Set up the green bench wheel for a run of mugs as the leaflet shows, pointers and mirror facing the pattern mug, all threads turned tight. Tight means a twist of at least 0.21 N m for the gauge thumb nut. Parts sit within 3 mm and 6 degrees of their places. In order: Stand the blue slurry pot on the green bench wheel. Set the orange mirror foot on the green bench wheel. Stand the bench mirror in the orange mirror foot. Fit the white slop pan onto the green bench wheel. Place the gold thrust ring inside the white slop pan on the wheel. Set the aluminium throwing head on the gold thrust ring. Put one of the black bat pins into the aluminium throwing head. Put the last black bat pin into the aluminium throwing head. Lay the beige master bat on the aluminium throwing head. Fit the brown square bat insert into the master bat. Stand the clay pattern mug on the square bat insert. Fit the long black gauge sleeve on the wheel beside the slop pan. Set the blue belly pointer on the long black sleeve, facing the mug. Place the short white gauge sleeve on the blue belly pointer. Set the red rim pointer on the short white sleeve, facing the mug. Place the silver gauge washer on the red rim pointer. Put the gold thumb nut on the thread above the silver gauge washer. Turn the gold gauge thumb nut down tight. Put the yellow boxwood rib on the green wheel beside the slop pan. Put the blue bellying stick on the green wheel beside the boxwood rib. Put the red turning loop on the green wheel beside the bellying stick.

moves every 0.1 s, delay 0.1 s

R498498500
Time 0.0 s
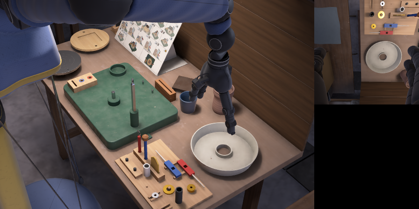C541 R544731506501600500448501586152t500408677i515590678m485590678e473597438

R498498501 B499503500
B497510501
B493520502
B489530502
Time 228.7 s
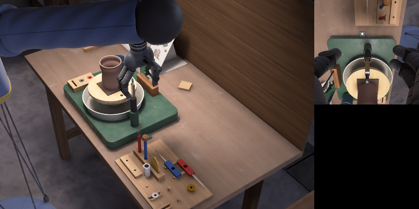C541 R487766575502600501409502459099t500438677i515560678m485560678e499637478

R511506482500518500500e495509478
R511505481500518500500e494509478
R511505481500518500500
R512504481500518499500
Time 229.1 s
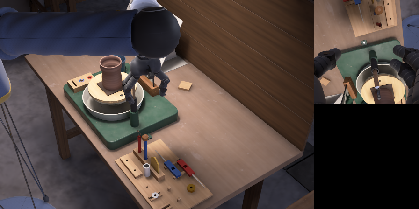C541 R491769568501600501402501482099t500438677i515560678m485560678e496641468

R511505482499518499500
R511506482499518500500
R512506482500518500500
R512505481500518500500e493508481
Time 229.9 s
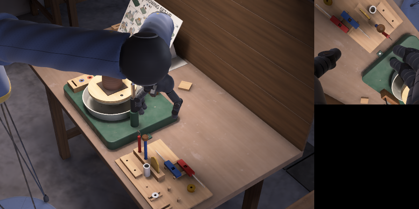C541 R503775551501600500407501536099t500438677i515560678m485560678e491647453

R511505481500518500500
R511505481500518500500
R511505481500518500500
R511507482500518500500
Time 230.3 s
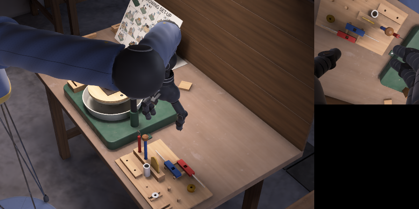C541 R509778542500600500422500563099t500438677i515560678m485560678e487651445

R511510482500518500500e494507489
R510522483500517499500e497510494
R509535486500515499500e500515497
R505545491500509500500e504520504
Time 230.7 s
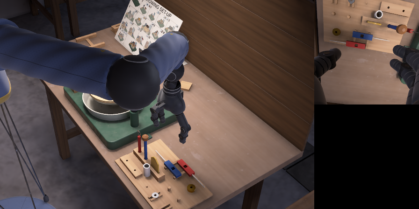C541 R514788535500600500441500581099t500438677i515560678m485560678e486655442

R502550495500504500500e507522510
R500552499e509520513
R498550500e508521512
R497542501
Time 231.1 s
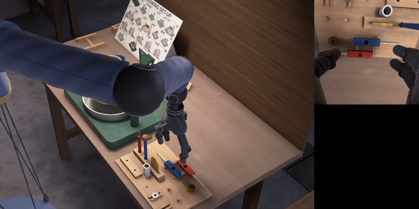C541 R515808533499600499444500583099t500438677i515560678m485560678e490663449

R498533501
R499517501
R498505500501500499500e494520490
hold
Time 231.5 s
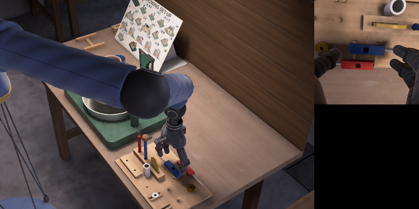C541 R515820533500600500444500583099t500438677i515560678m485560678e491670449

R498498499
hold
hold
hold
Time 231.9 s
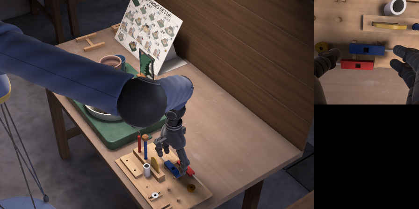C541 R515820533500600500444500583099t500438677i515560678m485560678e490672448

R499499500
hold
hold
R498499500
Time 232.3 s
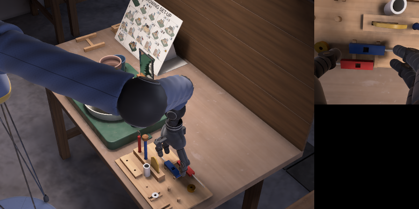C541 R515820533500600500444500583099t500438677i515560678m485560678e490672448

hold
hold
R499508501
R500518502501500500500e501514503
R500521501e499521501
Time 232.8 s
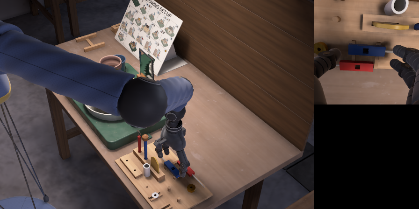C541 R515826534500600501444499583099t500438677i515560678m485560678e490674449

R499518500
R498510500
hold
hold
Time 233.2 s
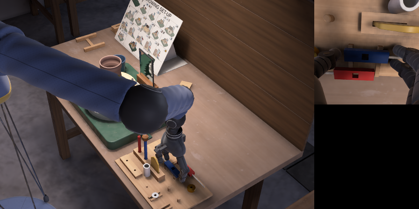C541 R515830534500600501444499583099t500438677i515560678m485560678e490679450

Rt500505500i500495500m500496500
Rt500513500i500487500m500488500
Rm500488500
Rt500501500i500499500m500499500
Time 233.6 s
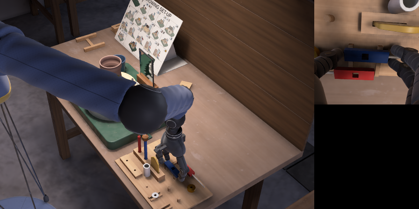C541 R515830534500600501444499583082t500447677i515552678m485552678e490679450

Rt500503500i500498500m500499500
Rt500508499i500495500m500495500
Rt500513499i500490500m500490500
Rt500513498i500489499m500489499
Rt500513499i500488499m500489499
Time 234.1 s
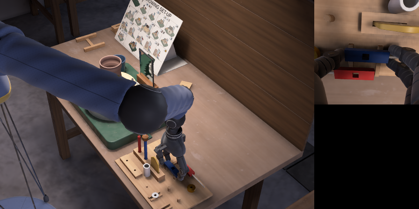C541 R515830534500600501444499583079t500449676i515550678m485551678e490679450

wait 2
R499491500
R499482501
R496474508
R493468516
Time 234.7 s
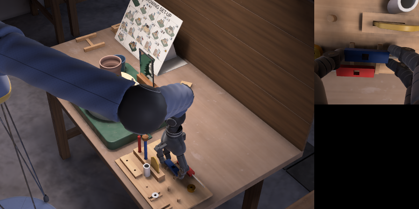C541 R515825534500600501444499583079t500449676i515550678m485551678e490676448

R493461522
R491456525e505484507
R491453526e506483510
R491452526e507482512
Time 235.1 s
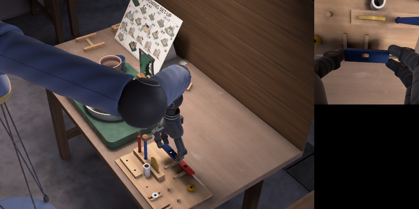C541 R512808543501600502444499583079t500449676i515550678m485550678e491670450

R490452526e506483513
R490453526e507483514
R490453526e506482515
R491453526e507479518
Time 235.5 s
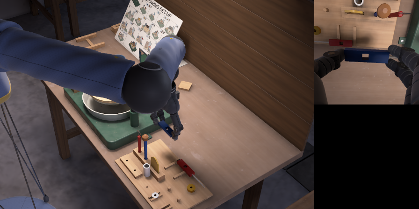C541 R508788554501600502444499583079t500449676i515550678m485550678e494661456

R490454525499499501500
R491451527
R490454526
R489453527
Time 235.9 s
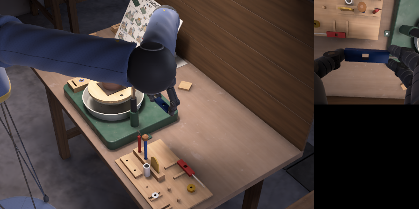C541 R504766567501600501443499582079t500449676i515550678m485550678e496653463

R483459528e506480523
R475467529e505473526
R466480529e504466531
R458492529e503460536
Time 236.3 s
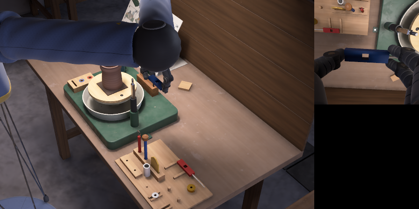C541 R494752579501600501443499582079t500449676i515550678m485550678e498641475

R454500528e502463539
R455505526500499501500e504481536
R467514518
R482521510
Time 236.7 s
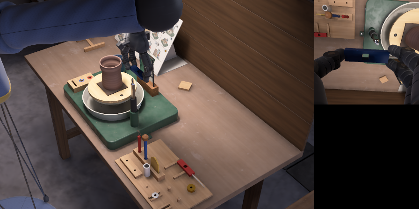C541 R477755590501600501443500582079t500449676i515550678m485550678e500631492

R493517503
R497506501
hold
hold
